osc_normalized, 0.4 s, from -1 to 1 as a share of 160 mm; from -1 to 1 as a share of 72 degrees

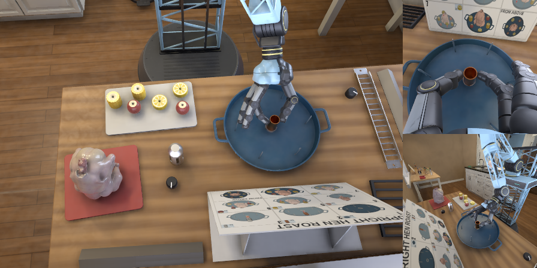R 692 211 62, 77 5 -64, 8 -100 1, 28, tips 0 -26 176, 30 98 175, 0 25 178, -30 98 175. Camera 1119 -74 949, -40 6 -92, 8 100 3

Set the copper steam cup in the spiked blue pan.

[0.000, 0.000, 0.000, 0.000, 0.000, 0.000, 0.52, 0.000, -0.043, 0.002, 0.000, 0.019, -0.013, 0.000, 0.036, 0.001, 0.000, 0.019, -0.013]
